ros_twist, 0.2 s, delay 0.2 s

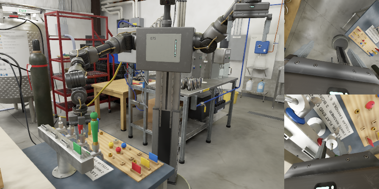R 594 -291 196, 0 0 -100, -67 75 0, 34. L 493 397 671, 0 0 -100, 0 -100 0, 110. Base. Camera 1350 267 655, -92 -30 -26, -31 95 1

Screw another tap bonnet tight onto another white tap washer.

right_twist: {linear: {x: 0.000, y: 0.000, z: 0.000}, angular: {x: 0.00, y: 0.00, z: 2.06}}
right_gripper: {position: 0.024}
left_twist: {linear: {x: 0.000, y: 0.000, z: 0.000}, angular: {x: 0.00, y: 0.00, z: 0.00}}
left_gripper: {position: 0.110}
cmd_vel: {linear: {x: 0.000, y: 0.000}, angular: {z: 0.00}}
